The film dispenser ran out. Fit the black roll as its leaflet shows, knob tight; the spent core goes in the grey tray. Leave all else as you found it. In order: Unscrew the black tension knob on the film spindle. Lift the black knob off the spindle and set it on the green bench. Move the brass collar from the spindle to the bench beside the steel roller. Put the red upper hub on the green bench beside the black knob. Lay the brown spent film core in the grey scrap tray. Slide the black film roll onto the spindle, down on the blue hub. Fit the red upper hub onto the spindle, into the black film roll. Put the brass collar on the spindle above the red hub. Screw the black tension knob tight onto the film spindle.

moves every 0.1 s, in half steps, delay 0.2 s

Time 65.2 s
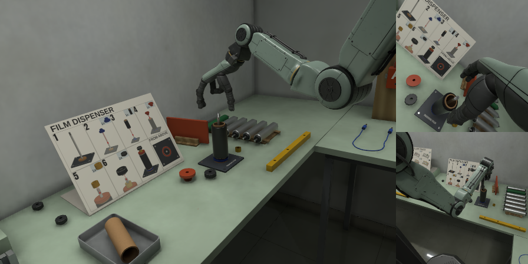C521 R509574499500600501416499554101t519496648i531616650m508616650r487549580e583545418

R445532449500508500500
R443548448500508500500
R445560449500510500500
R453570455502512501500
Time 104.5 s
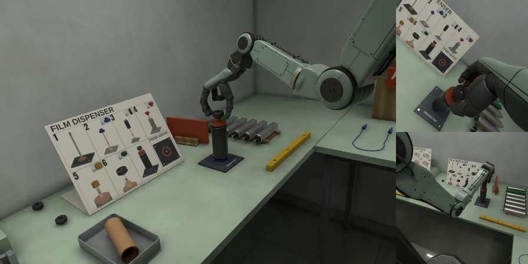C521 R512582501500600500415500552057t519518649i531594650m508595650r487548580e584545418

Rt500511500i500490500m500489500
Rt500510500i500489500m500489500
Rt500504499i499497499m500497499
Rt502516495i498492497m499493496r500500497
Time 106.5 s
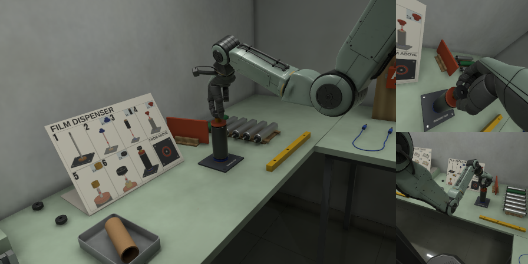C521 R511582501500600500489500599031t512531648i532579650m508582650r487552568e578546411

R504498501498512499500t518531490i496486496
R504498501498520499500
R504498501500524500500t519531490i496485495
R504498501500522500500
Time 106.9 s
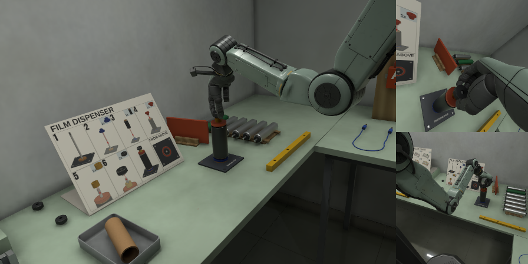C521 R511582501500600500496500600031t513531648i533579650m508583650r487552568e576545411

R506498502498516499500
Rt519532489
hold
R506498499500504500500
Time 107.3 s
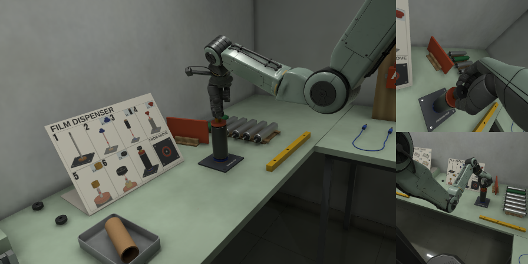C521 R511582501500600500507500600031t514531648i533579649m508583650r487552568e574544412

Rt514525493i497489497m500486495
Rt505508499i499496499m500495499
R504498501500502500500t499500500i499500500m499500500
Rt499499500i499500500m499500500
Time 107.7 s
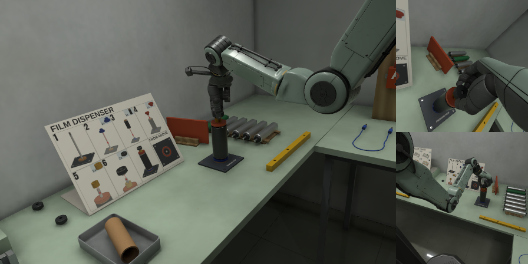C521 R511582501500600500507500600031t515531648i533579650m508583650r487552568e574544412

Ri500501500m500501500
Rt500500499
R503500499498500499500t500498499i500502499m500503499
Rt502494500i499507500m500506500r500498503
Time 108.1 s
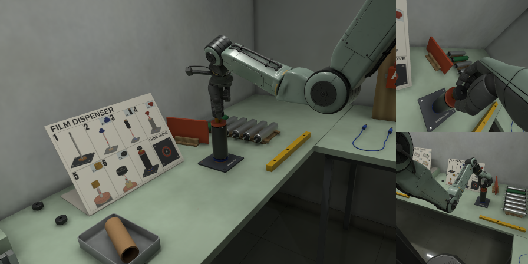C521 R511581501500600501508499600035t514528648i533581650m507584650r487552568e574544412

R501494498t504491501i499512500m500509500r500497507
R500476500t504491501i498513500m501511500r500497508
R500458500t503491500i498511500m501511500r500499507
R501456498500494500500t502490500i499509500m500511500r500500505
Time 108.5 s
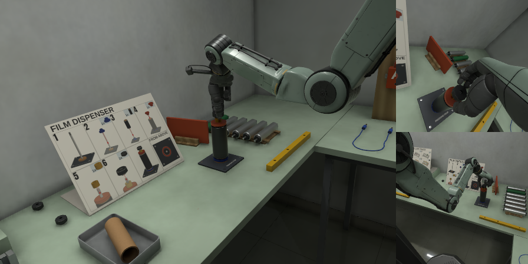C521 R512580501500600500508500600051t517521648i532591650m508592650r487549573e574544412

R501460496500488500500t501489500i500509500m500510500r500500503
R502462497500480500500t501489500i500510500m500511500
R504464493500472500500t500491500i500509500m500508500
R514462483498468499500m500504500r500500501
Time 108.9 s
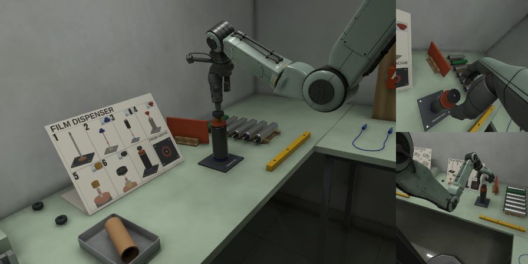C521 R512571500500600500501500600077t519508649i531604650m508606650r487549579e573544413

R523458472498468499500
R534456463500468500500m500499500
R543458454500468500500
R542466451499470502500
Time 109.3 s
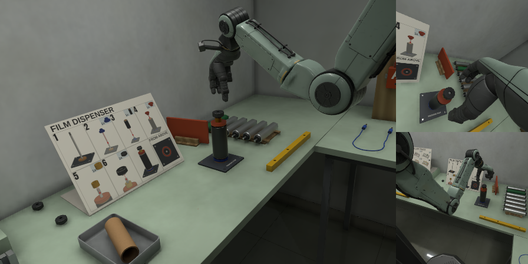C521 R516562496500600500477500597091t519501649i531611650m508611650r487549580e577545412

R535476454497472501500
R528486466498478499500
R518494476498484499500
R508498488
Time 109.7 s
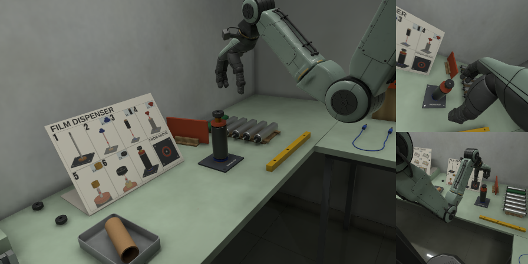C521 R523555486499600501457499591091t519501649i531611650m508611650r487549580e585549407

R502500497
hold
hold
hold
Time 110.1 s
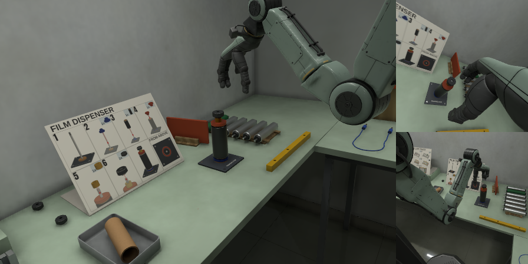C521 R526554483500600500451500587091t519501649i531611650m508611650r487549580e587550406

hold
hold
hold
hold
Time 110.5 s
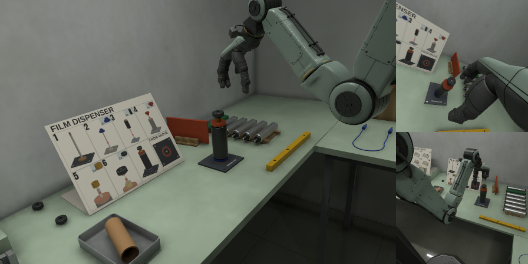C521 R526554483500600500451500587091t519501649i531611650m508611650r487549580e587550406

hold
hold
hold
hold
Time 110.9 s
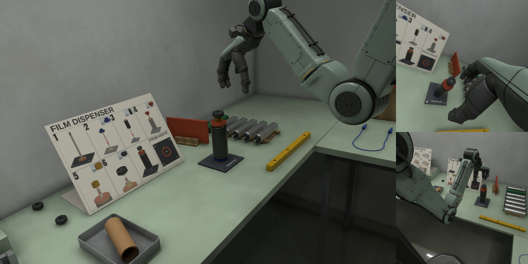C521 R526554483500600500451500587091t519501649i531611650m508611650r487549580e587550406

done
